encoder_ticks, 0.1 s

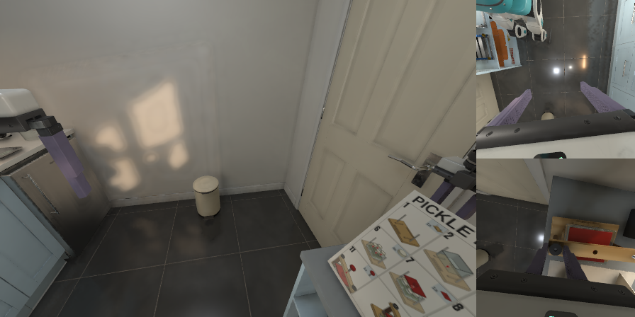R joints 87 63 -75 58 -98 100 71, 500 -559 145, 0 0 -100, -98 -22 0, 39. L joints 148 66 -116 105 -61 111 -124, 361 356 331, 0 0 -100, -29 96 0, 128. Torso joints 395. Base. Camera 160 3 528, 86 3 -51, 3 -100 0
3036,2766,1196,2708,937,3182,2861,39,3727,2800,728,3244,1349,3306,636,128,395,0,0,2048

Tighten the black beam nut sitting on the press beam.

3038,2765,1194,2705,937,3182,2547,39,3726,2800,728,3243,1349,3306,636,128,395,0,0,2048
